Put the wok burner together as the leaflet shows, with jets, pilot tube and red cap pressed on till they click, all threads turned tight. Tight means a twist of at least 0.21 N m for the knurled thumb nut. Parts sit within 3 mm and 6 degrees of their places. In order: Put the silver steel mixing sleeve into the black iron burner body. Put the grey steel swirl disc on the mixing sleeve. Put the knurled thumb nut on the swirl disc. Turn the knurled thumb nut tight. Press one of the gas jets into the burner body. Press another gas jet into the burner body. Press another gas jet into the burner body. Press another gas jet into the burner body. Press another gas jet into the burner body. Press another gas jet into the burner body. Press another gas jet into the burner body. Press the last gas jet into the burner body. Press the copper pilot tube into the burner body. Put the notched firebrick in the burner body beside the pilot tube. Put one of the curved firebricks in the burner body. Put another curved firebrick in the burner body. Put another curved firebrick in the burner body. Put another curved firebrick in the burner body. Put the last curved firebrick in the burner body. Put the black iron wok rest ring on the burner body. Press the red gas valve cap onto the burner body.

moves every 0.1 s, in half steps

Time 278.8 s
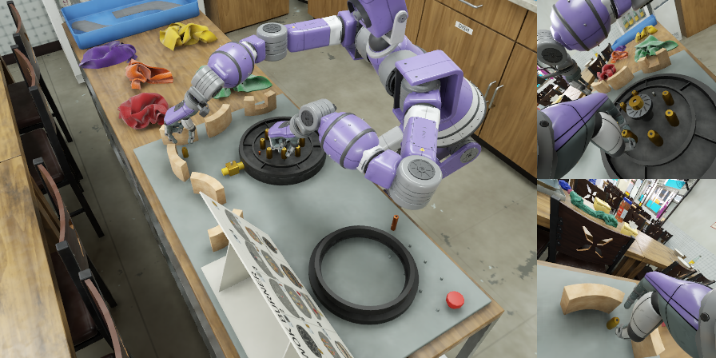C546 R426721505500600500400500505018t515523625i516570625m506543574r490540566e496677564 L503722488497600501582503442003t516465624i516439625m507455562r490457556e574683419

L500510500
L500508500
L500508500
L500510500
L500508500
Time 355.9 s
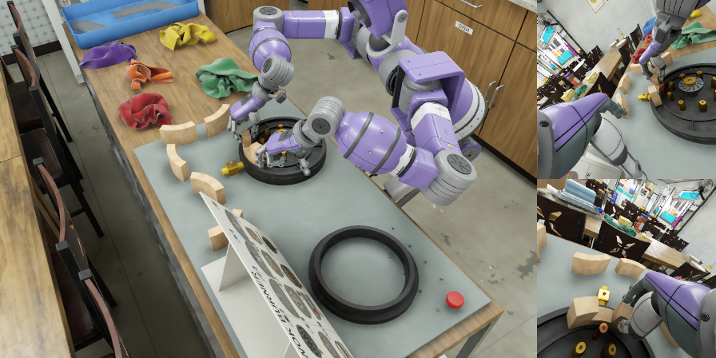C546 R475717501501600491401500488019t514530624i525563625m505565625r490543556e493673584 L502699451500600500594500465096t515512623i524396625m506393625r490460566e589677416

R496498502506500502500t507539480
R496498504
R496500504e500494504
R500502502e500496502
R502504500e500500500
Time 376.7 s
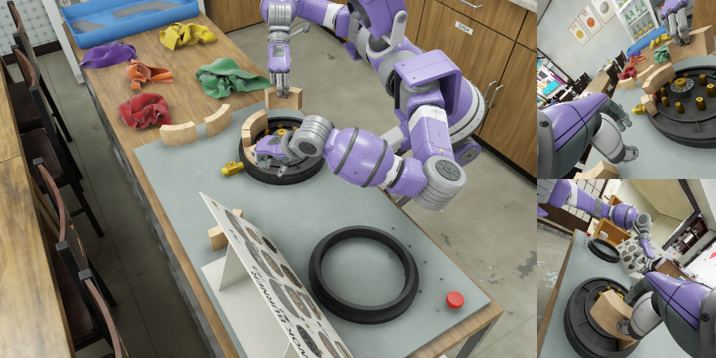C546 R503699531499598483493483402021t515529624i523565625m506565625r490542556e507676634 L494704455489599507581513442035t515478625i524429625m507428625r490460566e585681417

R500500500
hold
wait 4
R498502500504500498500
R498508498508498498500e494490494
R500530498
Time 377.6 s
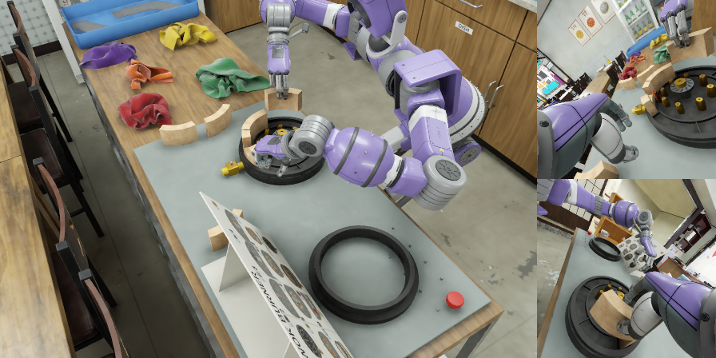C546 R503700531500599486493486401021t515529624i523565625m506565625r490542556e507675633 L494704455489599507581513442035t515478625i524429625m507428625r490460566e585681417

R500550498
R500556502
R500550502
R502536500
R502518500t501526490r500501499
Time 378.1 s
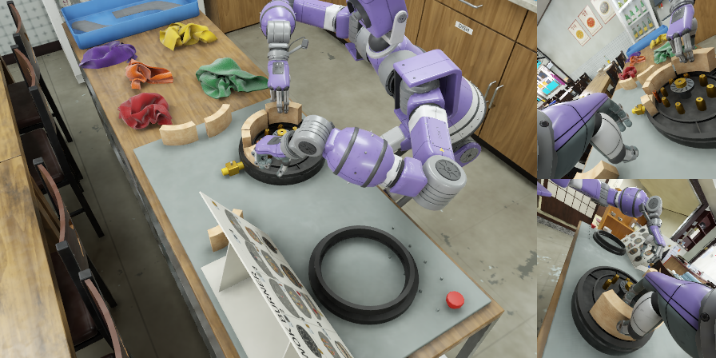C546 R503713531500599486494486401021t515529624i523565625m506565625r490542556e507681634 L494704455489599507581513442035t515478625i524429625m507428625r490460566e585681417

R500506502
R500502504
R500504504
R500508500
R500510498
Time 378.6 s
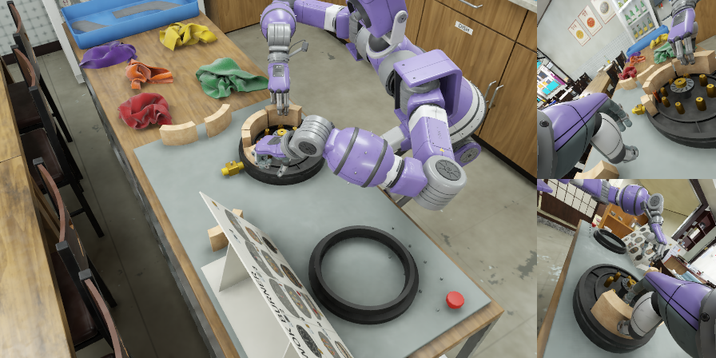C546 R503716531500599486494486401020t514530624i523565625m506565625r490543556e508683635 L494704455489599507581513442035t515478625i524429625m507428625r490460566e585681417

R500508498
hold
R500500498
hold
hold
hold
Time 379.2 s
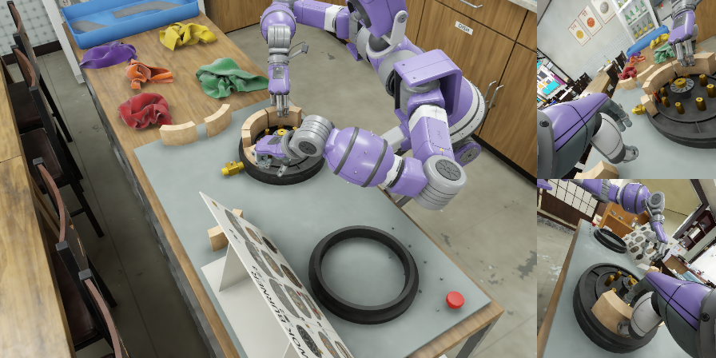C546 R503717531500599486494486401021t514529624i523564625m506565625r490543556e508683635 L494704455489599507581513442035t515478625i524429625m507428625r490460566e585681417

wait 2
R500502500t501514496i499494498m500493497
R500504500t500501500i500499500m500499500
Rt500499500i500501500m500501500
Rt500499500i500502500m500502500
R500502500t500499500i500503500m500503500
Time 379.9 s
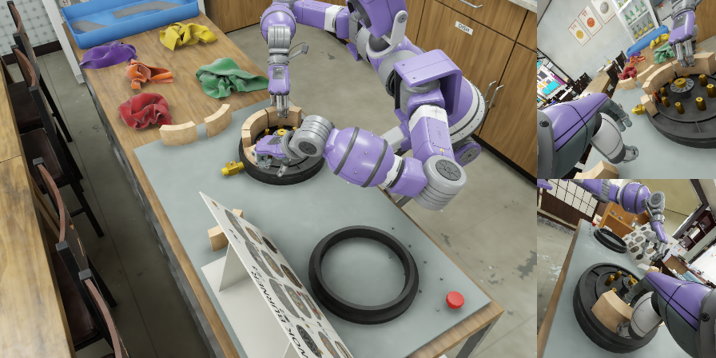C546 R503717531500599486494486401025t514526624i523566625m506567625r490543556e508683635 L494704455489599507581513442035t515478625i524429625m507428625r490460566e585681417

R500498500t500498500i500503500m500503500
R500484500t501494500i500505500m500505500r500498504
R500468500t501495500r500497506
R500450506t501497500r500498507
R496440518r500499506e508470510
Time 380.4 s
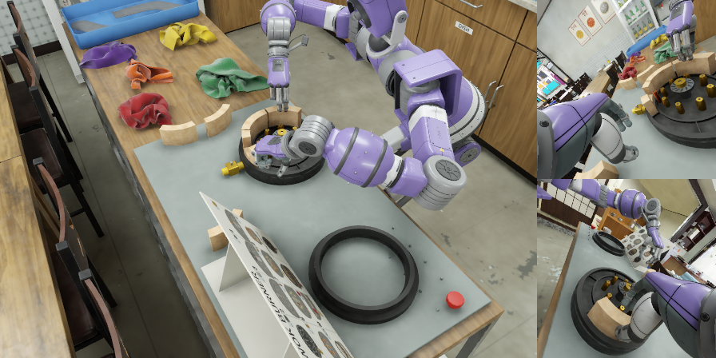C546 R503711531500599486494486401035t514521624i523571625m506572625r490541561e507681635 L494704455489599507581513442035t515478625i524429625m507428625r490460566e585681417

R490450546r500500504e528476532
R485468572r500500503e548488552
R481484580r500500502
R483494574
R488506554
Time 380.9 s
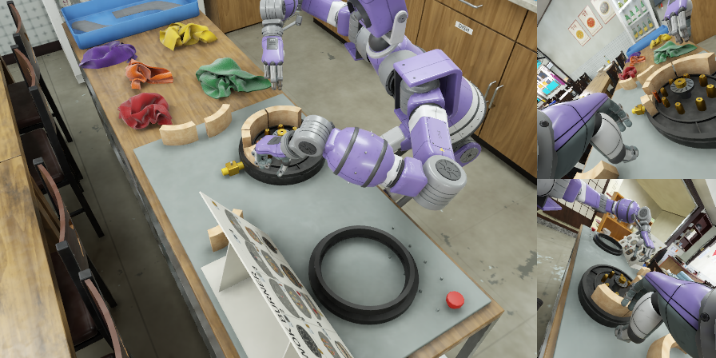C546 R499703550500599486494486401035t514521624i523571625m506572625r490541566e519678647 L494704455489599507580513442035t515478625i524429625m507428625r490460566e585681417

R492514532
R496512514
hold
hold
hold
B500502504
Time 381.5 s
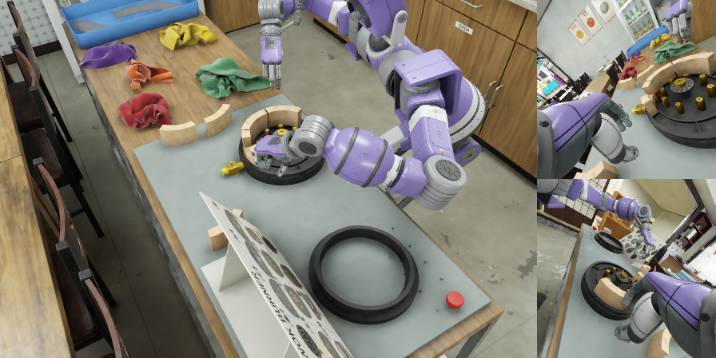C546 R498705553500599486494486401035t514521624i523571625m506572625r490541566e522679650 L494704455489599507581513442035t515478625i524429625m507428625r490460566e585681417

B499506517
B498512535
B498518550
B498522559
B497522562
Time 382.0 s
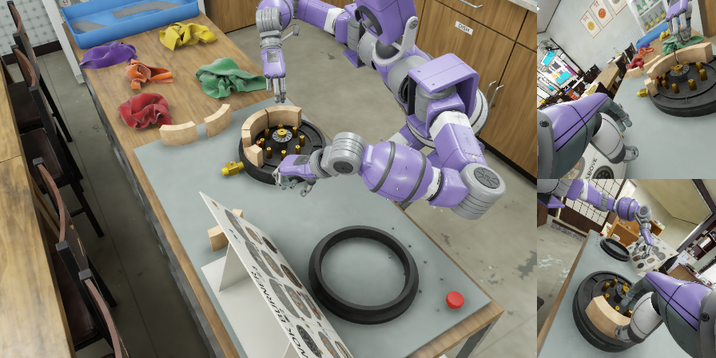C546 R501705530502599486508486401035t514521624i523571625m506572625r490541566e511679630 L511704433489599505588512454035t515478625i524429625m507428625r490460566e607681408

B497520556
B497517547
B499511531
B500504512
hold
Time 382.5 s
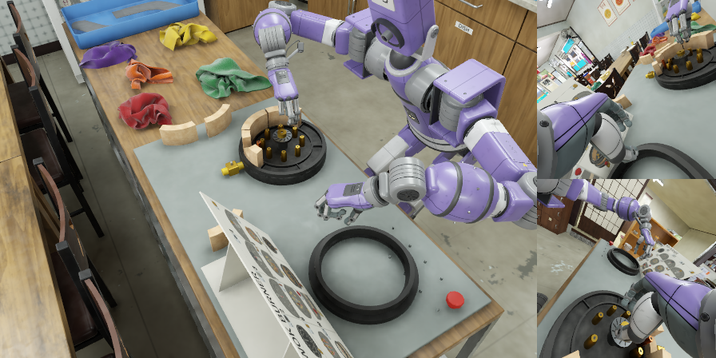C546 R508705508504599487522486403035t514521624i523571625m506572625r490541566e503679608 L532705413488599504594513468035t515478625i524429625m507428625r490460566e630681403

L498500504
hold
hold
hold
hold
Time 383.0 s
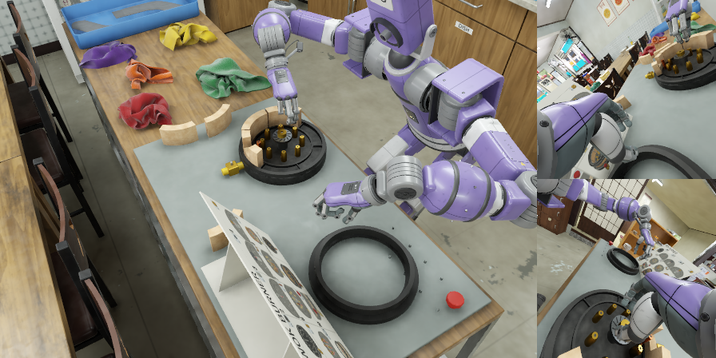C546 R507705509504599487522486403035t514521624i523571625m506572625r490541566e503679609 L531705414488599503594513467035t515478625i524429625m507428625r490460566e630681403

R484500508500498502500t501498500i500503500m500502500 L484502504t500503500i500497501m500497500
R466502518500494502500 L464502510
R444506528502484506500 L440504515498502496500t500502500i500498500
R430506533502476510500t500499500 L422506521498504494500
R420506537502470512500 L408506525498506496500
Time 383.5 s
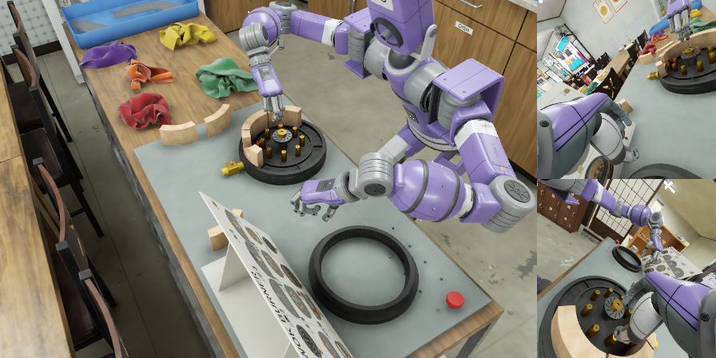C546 R496705514500599487533488406040t515520624i523574625m506574625r490541566e504680610 L519705417491599503593510466040t515481625i524426625m507425625r490460566e615683402

R418506541502468514500 L404506525498506496500
R416506543502468516500 L402506527498506496500
R418508543500470516500e488498482 L404506527498504496500e398490525
R416508543500470514500 L404508527496504494500e400484533
R414508543498468514500 L402508527496506496500
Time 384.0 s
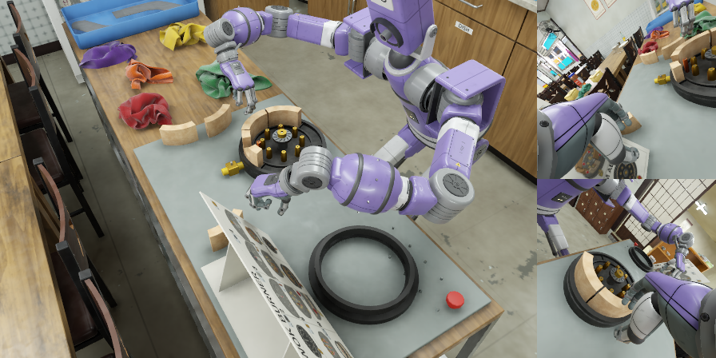C546 R472707525492599486560494420040t515519624i523574625m506574625r490541566e501681605 L493707424496600502592504461040t515481625i524426625m507425625r490460566e586681407

R418512541498468516500 L406512525496506496500
R422514539498470514500 L412514523496504496500
R438516531498478512500 L432516517498502498500
R454518522498484510500 L450518514498502500500
R470518514500490506500e492496484 L468516508498502500500
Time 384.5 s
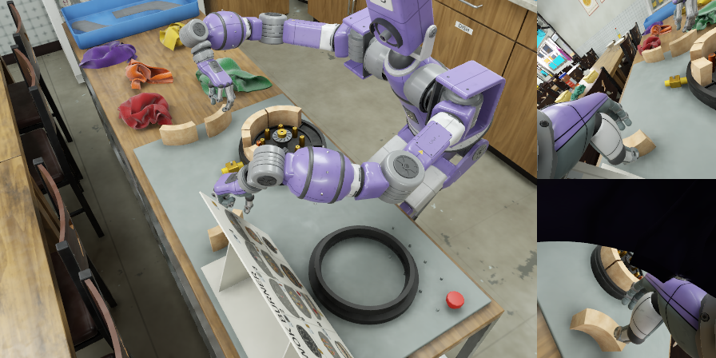C546 R453712535485597479579499438040t515519624i523574625m506574625r490541566e496683597 L471712430500600500590500457040t515481625i524426625m507425625r490460566e564680421

R482516508500494504500 L482514504
R492510504 L492512500
R498508502 L498510500
R498504500
hold
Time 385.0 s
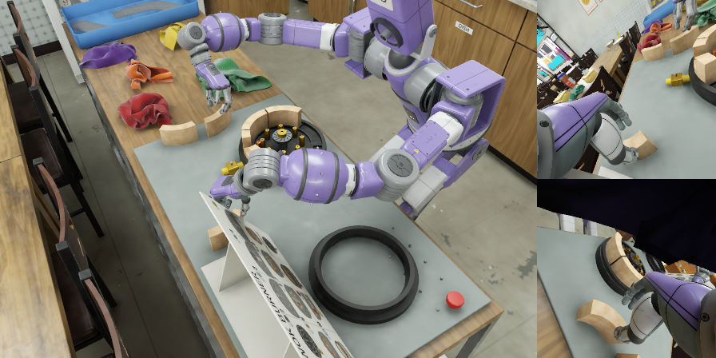C546 R451714536484597479580500440040t515519624i523574625m506574625r490541566e495682596 L470714430500600500590500456040t515481625i524426625m507425625r490460566e562681423

hold
hold
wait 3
R504512502
R506524502
R504536502500502498500
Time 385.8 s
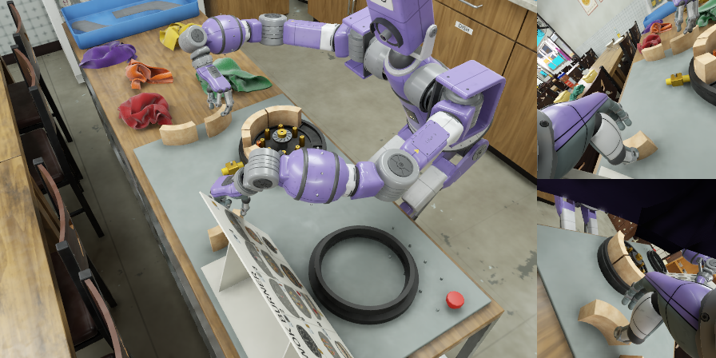C546 R451718536484597479580500439040t515519624i523574625m506574625r490541566e496684596 L470714430500600500590500456040t515481625i524426625m507425625r490460566e562681423

R502542502t500503500i500497500m500498500
R500536502t500509500i500492500m500492500
R500524500t500512500i500488500m500488500
R500514500t500512500i500488500m500488500
R500504500t500506498i500497499m500498499r500500499
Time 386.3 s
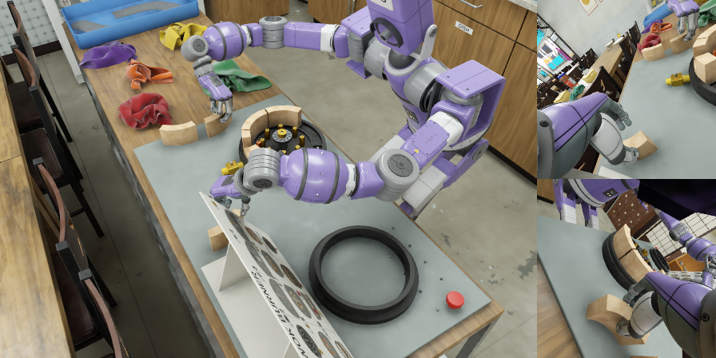C546 R452725536485597479579499439021t515528625i524564626m506564626r490541566e497687597 L470714430500600500590500456040t515481625i524426625m507425625r490460566e562681423

Rt501514495i499496498m500496497r500500497
Rt503524491i498491496m499492495
Rt503525490i498489496m499489495r500500497
Rt503525491i498487496m499487495r500500497 L500500500
Ri499486496
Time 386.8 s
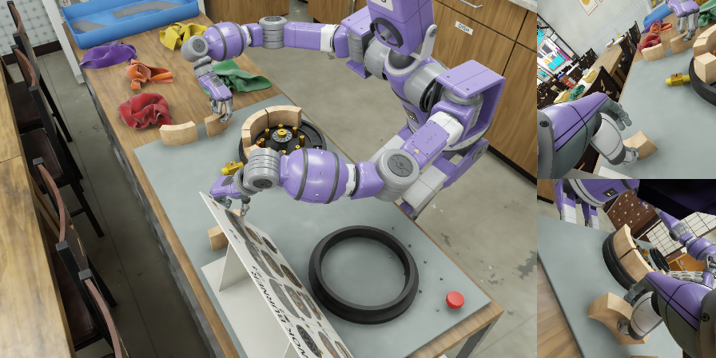C546 R452725536485597479579499439019t515531623i523565625m505564624r490541562e497687597 L469714430500600500590500456040t515481625i524426625m507425625r490460566e562681423

Rr500500497
Rt502525491m500488495r500501497
hold
Rr500501497
hold
hold
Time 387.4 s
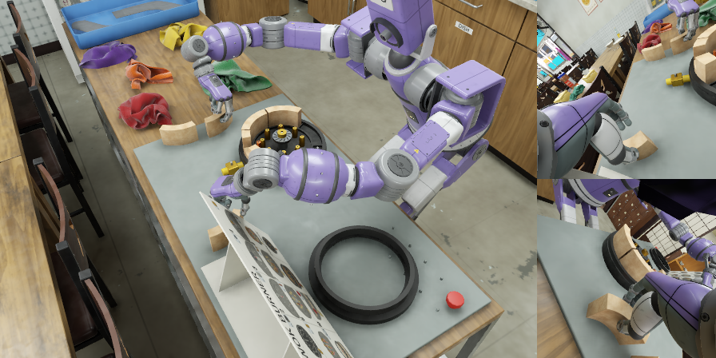C546 R452725536485597479579499439019t515530624i524564625m506564624r490542557e497687597 L469714430500600500590500456040t515481625i524426625m507425625r490460566e562681423

Rr500501499
hold
R500498500
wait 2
R500480502
R500456502500498500500
R502430500500490502500
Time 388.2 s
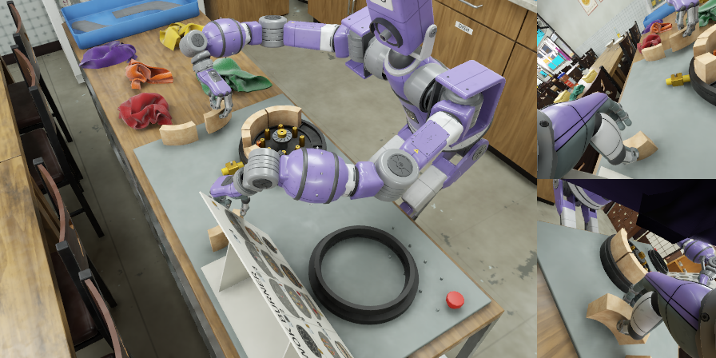C546 R451719536485597479580499440019t515530624i524564625m506564624r490543556e496685597 L469714430500600500590500456040t515481625i524426625m507425625r490460566e562681423

R506410498500480500500e488464474
R516400494502472500500e482452464
R528398490502466500500
R550418486500464500500
R572436479500462500500
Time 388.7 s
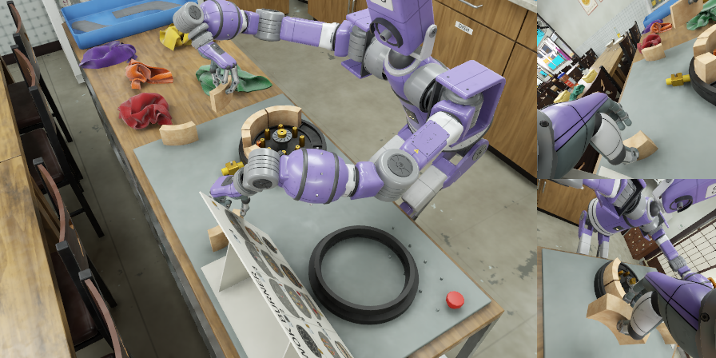C546 R460695534491597476594500466019t515530624i524564625m506564624r490543556e493676589 L469714430500600500590500456040t515481625i524426625m507425625r490460566e562681423

R588464475500464500500e506490512 L500500500
R596488471500464498500e506500514
R598500473500464498500e504508510
R602500471500462498500e502506504
R600500471500464498500e498500496
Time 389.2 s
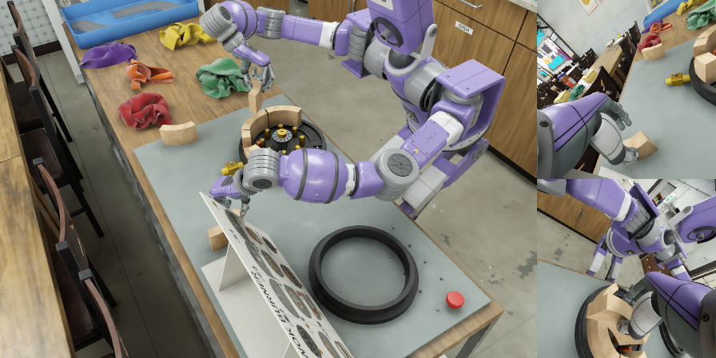C546 R487692526499597475600501500019t515530624i524564625m506564624r490543556e494675592 L469714430500600500590500456040t515481625i524426625m507425625r490460566e562680423

R602500469500464498500
R604500469500464498500
R602500469498464496500
R600502469500464496500
R596506471500466498500e486498454
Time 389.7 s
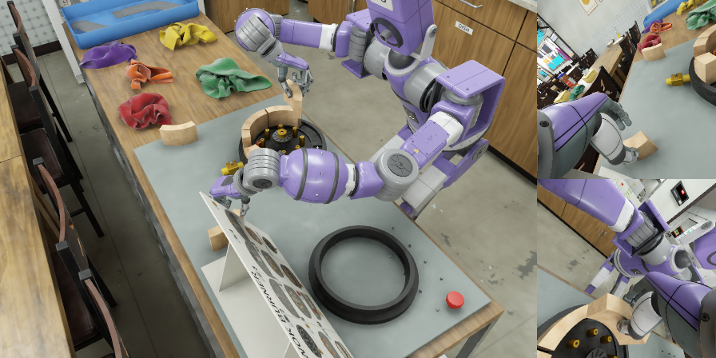C546 R515692519508597477594500533019t515530624i524564625m506564624r490543556e492676585 L469714430500600500590500456040t515481625i524426625m507425625r490460566e562681423

R578512477500474498500e490500466
R556520484500484498500e494504478
R532524490498492498500
R514522494
R504514498
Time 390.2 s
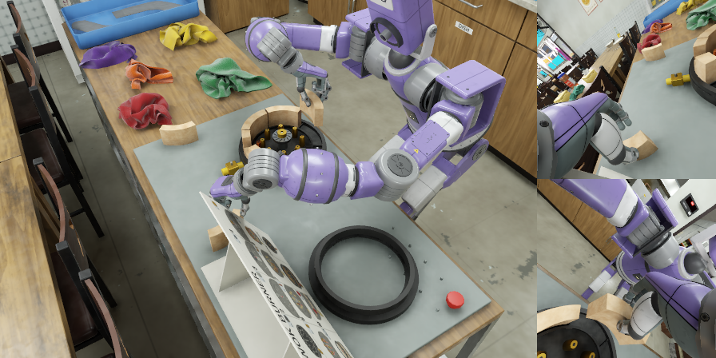C546 R525698516511597477590500543019t515530624i524564625m506564624r490543556e490677579 L469714430500600500590500456040t515481625i524426625m507425625r490460566e562681423

R502508500
hold
R500500500
hold
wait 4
R500500500502498502500
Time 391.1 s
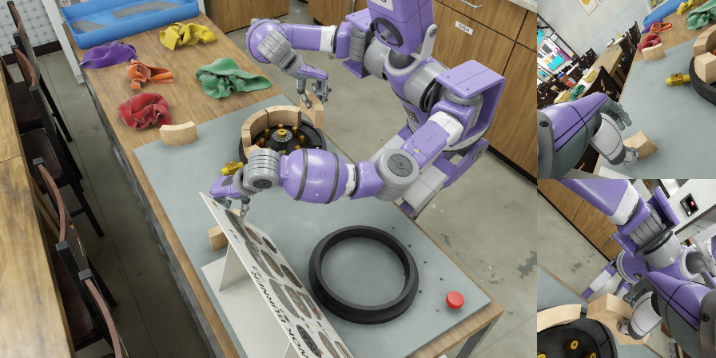C546 R526699516511597477590500543019t515530624i524564625m506564624r490543556e490678579 L469714430500600500590500456040t515481625i524426625m507425625r490460566e562681423

R500508500
R500530500502498502500
R500552500
R500560500
R500552500i497486495m500489496e504520512
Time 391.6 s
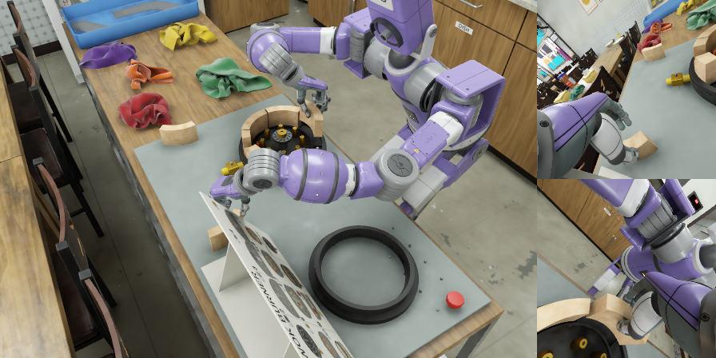C546 R525709516510597479590500544019t515530624i524564625m506564624r490543556e490683580 L469714430500600500590500456040t515481625i524426625m507425625r490460566e562681423

R500534500
R500518502
R502508502
R504502502
R504502500
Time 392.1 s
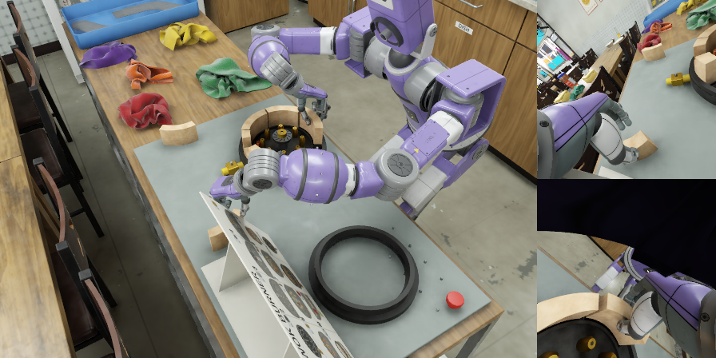C546 R526715516510597478590500544019t515530624i523564625m506564625r490543556e491685581 L469714430500600500590500456040t515481625i524426625m507425625r490460566e562680423

R500506500
R498510500
R496510500
hold
hold
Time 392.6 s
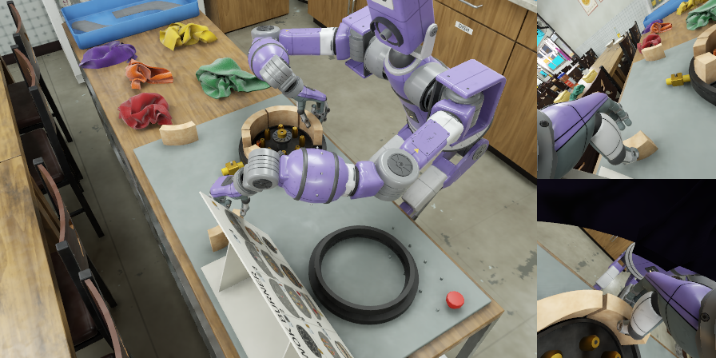C546 R525717516510597478590500544019t515530624i523564625m506564625r490543556e491686581 L469714430500600500590500456040t515481625i524426625m507425625r490460566e562680423

hold
hold
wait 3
R500502500t500513496i500493498m500494498 L502512500
Rt499500500i500499500m500499500 L502524500
Rt500499500i500501500m500501500 L502536500
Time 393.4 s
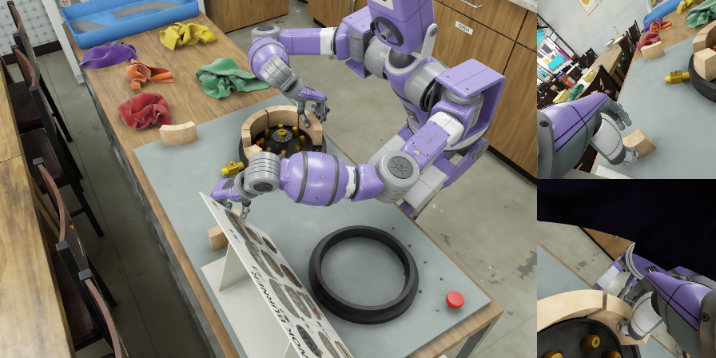C546 R525717516510597478590500544021t515528624i523564625m506564625r490543556e491686581 L470717430500600500590500457040t515481625i524426625m507425625r490460566e562682422

Rt500499500i499502500m500502500 L502542500t500496500i500502500m499503500
Rt500499500i500503500m500503500 L500536500t500490500i500508500m499509500
R502496500t500498500i500503500m500503500 L500526500t500487500i500511500m500512500
R502480500t500494500i500506500m500505500r500499504 L500512500t500489500i500512500m500512500
R498458500t501496500i500502500m500502500r500499505 Lt501491497i499504499m500504498
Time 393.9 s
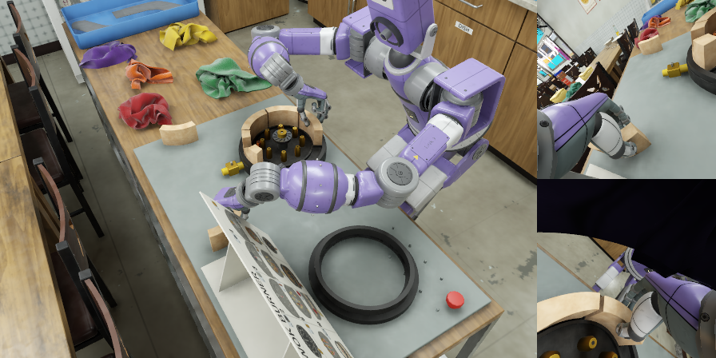C546 R526714516510597479590500544031t514524624i523570625m506570625r490542558e491686581 L470724430500600500590500456022t515472625i524435626m506435626r490460566e563686422

R488436500500506500500t501494500i501505500m500506500r500499505 Lt503475490i498510496m499510494r500499498
R474426500500512500500r500499505e498462500 Lt505460480i497516493m499517490r500500497
R454440502500522500500t500497500r500499505e502466514 Lt505459479i497519492m499519490
R436464505500532500500i500502500r500499504e508480528 Lt505460479i497521492m499520491r500500497e502494498
R426482505500538500500i500501500 Lt505460480r500500497
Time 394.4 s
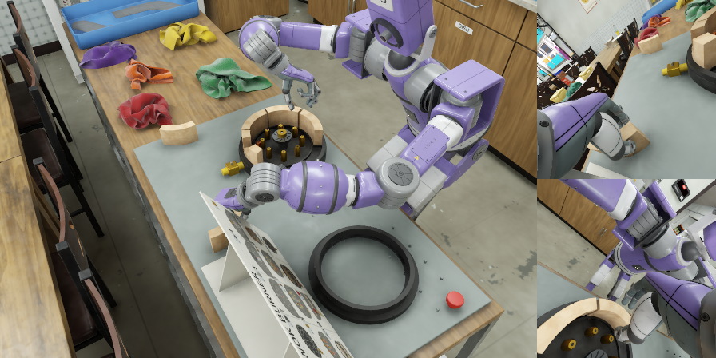C546 R514700516506597477597500526039t515520624i523574625m506574625r490540565e491678584 L470725430500600500590500457019t515469624i523434625m506435625r490460562e563686422

R424494505500538500500
R426500505500538500500 Lr500500497
R428500503500538502500
R426500503500536502500
R424500503498538502500e506494516 Lr500499498
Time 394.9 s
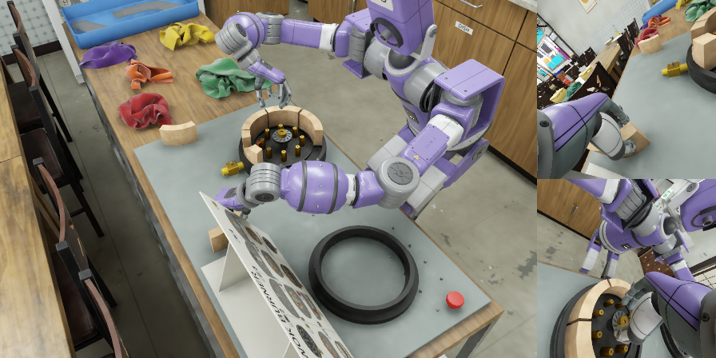C546 R493699517498597476600500490040t515520624i523574625m506575625r490540566e493678589 L470725430500600500590500457019t515469624i523434625m505435625r490460558e563686422

R426500505498538500500e506492514
R426500505500536500500
R426500503500538502500 Lt504460479r500499499
R426500503500538502500
R426500503500538502500
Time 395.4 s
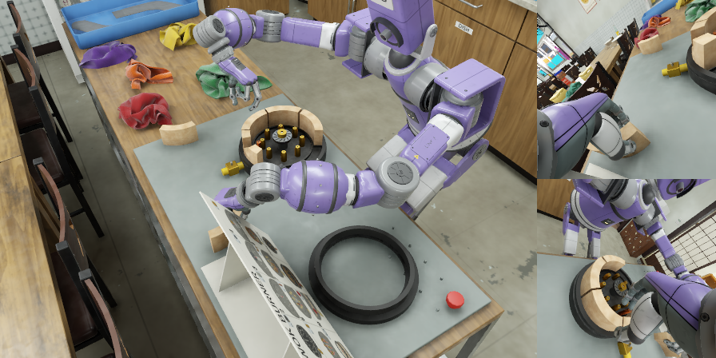C546 R472699518489597478590500456040t515520624i523574625m506575625r490540566e493677591 L470725430500600500590500457019t515469624i523434625m505435625r490458556e563686422

R426500503500538502500 Lr500499499
R424500503500538502500
R426500503498538502500e496486492
R426500503500538502500e498488490
R426498503500536502500e496494482
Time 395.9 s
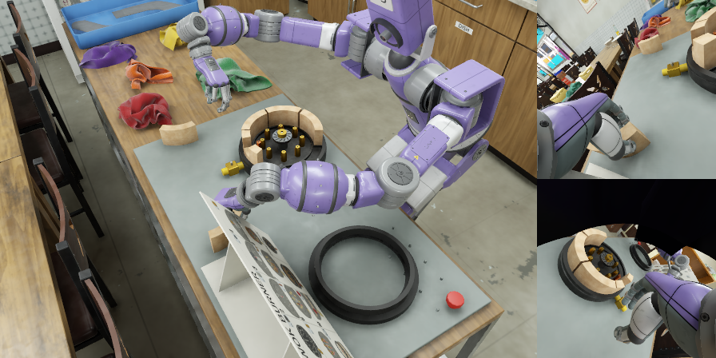C546 R451699519482597483568500427040t515520624i523574625m506575625r490540566e492675588 L470725430500600500590500457019t515469624i523434625m505435625r490457556e563686422

R426500501500538502500e492494476
R424500501500538502500e492490472
R424502501500538502500e492486470
R426510501500538502500
R432520501500538502500
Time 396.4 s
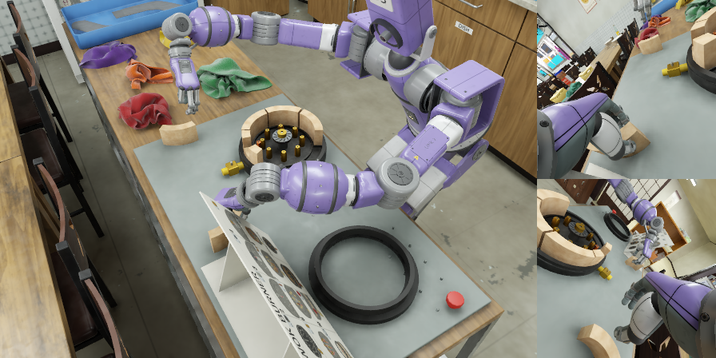C546 R430701520477597491538500407040t515520624i523574625m506575625r490540566e490673579 L470725430500600500590500457019t515469624i523434625m505435625r490457556e563686422

R436532501500536502500
R452544502500530502500
R468550500500524502500 Lt503460480
R482542502500514502500
R492530500500506502500
